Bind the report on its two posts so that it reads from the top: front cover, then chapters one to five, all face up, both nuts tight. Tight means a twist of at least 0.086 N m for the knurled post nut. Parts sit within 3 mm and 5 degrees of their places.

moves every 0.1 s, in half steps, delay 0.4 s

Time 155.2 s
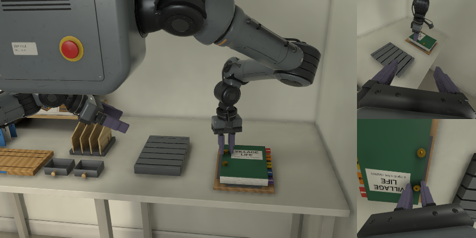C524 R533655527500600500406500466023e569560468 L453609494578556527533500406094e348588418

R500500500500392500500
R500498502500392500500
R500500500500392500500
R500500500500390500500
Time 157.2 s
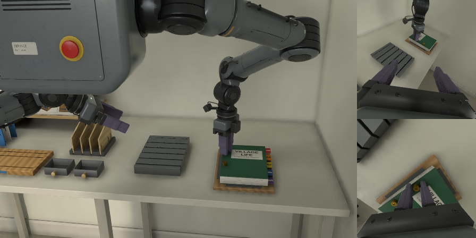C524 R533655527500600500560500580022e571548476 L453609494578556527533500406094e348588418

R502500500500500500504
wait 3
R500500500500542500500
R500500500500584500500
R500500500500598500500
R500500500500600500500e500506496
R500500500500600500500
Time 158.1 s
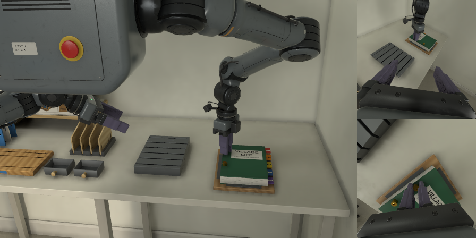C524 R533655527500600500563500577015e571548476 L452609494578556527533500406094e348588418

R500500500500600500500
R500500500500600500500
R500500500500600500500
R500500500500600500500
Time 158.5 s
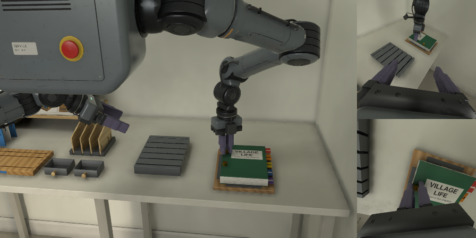C524 R533655527500600500599500513015e571550474 L453609494578556527533500406094e348589419

R500500500500600500500
R500500500500600500500
R500500500500600500500
R500500500500600500500
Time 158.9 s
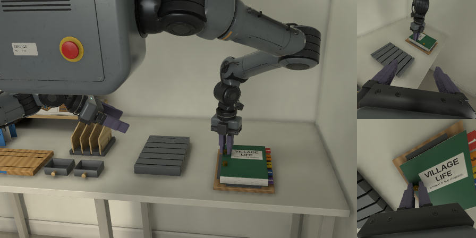C524 R533655527500600500581500441015e571554472 L453609494578556527533500406094e348589419

R500500500500600500500e499506494
R500498500500600500500
R500498500500600500500
R500498500500600500500
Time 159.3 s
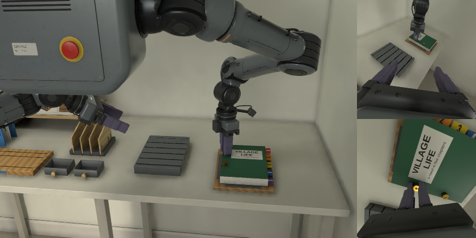C524 R533655527500600500517500401015e570557471 L453609494578556527533500406094e348589419

R500500500500600500500
R500500500500600500500
R500500500500600500500
R500500500500600500500
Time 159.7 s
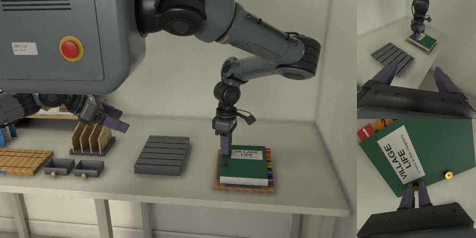C524 R533655527500600500444500417014e569559469 L453609494578556527533500406094e348588418

R500500500500602500500e499508496
R500500500500602500500
R500500500500594500500
R500500500500558500500
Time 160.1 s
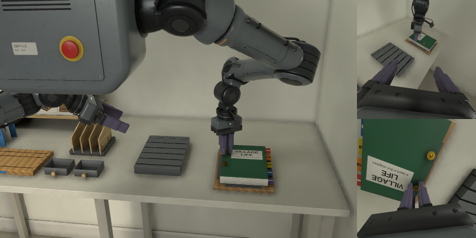C524 R533655527500600500402500479014e568562467 L453609494578556527533500406094e348588418

hold
hold
hold
R502500500500516500500
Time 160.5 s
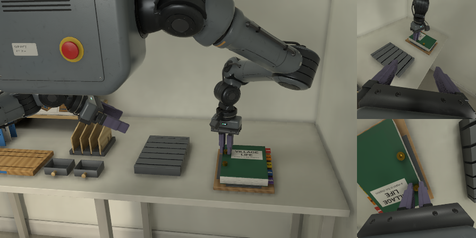C524 R533655526500600500412500547014e567564467 L453609494578556527533500406094e348589419

R502500500500528500500
R502500500500520500500
hold
R500500500
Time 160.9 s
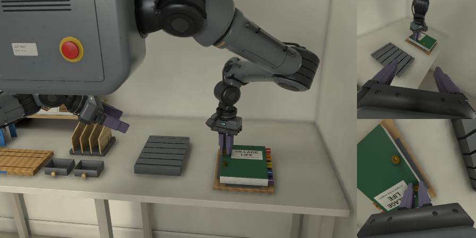C524 R533655527500600500414500551014e567564466 L453609494578556527533500406094e348589419

hold
R500500500500502500515
hold
hold
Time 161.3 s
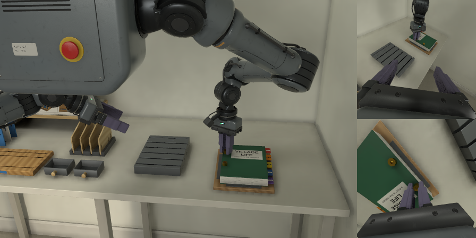C524 R533655527500600500421500561014e567564466 L453609494578556527533500406094e348589419

hold
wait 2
R500498500500498500500
R500488500500494500500
R500476498500490498500e511478505
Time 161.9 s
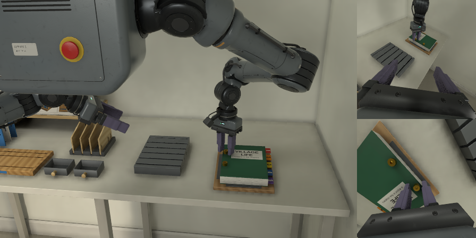C524 R533655527500600500421500562029e567564466 L453609494578556527533500406094e348589419

R502458496500482500500e521458509
R505444493500474500540e527446507
R507438477500468500540e531440496
R509438463500466500540e532436486
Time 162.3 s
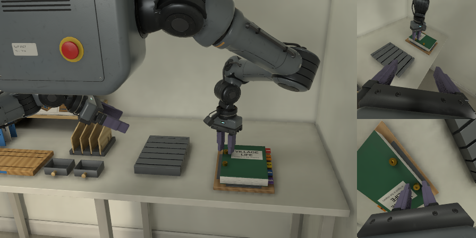C524 R533652526500600500419500558029e568562467 L453609494578556527533500406094e348589419

R510438453498466500540e533434476
R512438451498466500540e530436471
R512440453500466500540e526440465
R512446455500468502536e521448462
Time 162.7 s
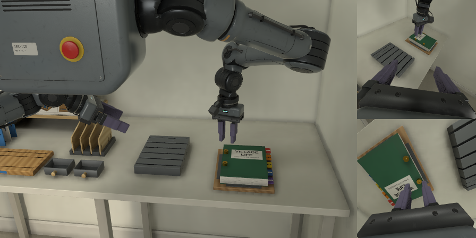C524 R534639522501600501407500538029e575549466 L453609494578556527533500406094e348589419

R508460465498476502500
R505474478498484500500
R501488490
hold
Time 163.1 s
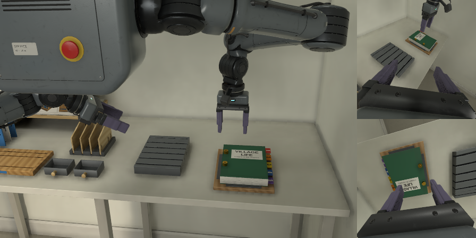C524 R537626511500600501401500513069e581536458 L453609494578556527533500406094e348589419

hold
R500500500
hold
hold
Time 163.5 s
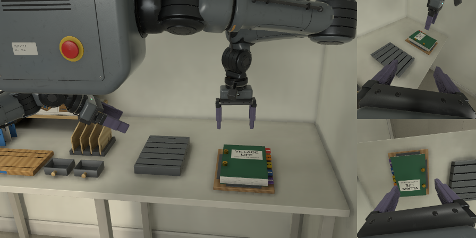C524 R538622508500600500400500506094e582534455 L453609494578556527533500406094e348589418

hold
hold
hold
hold
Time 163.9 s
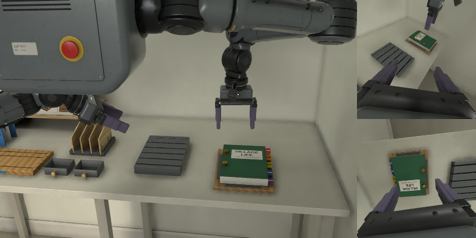C524 R538622508500600500400500506094e582534455 L453609494578556527533500406094e348589418

hold
hold
hold
hold
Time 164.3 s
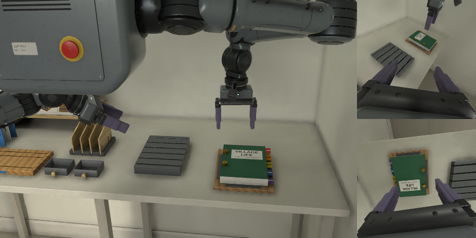C524 R538622508500600500400500506094e582534455 L453609494578556527533500406094e348589418

done
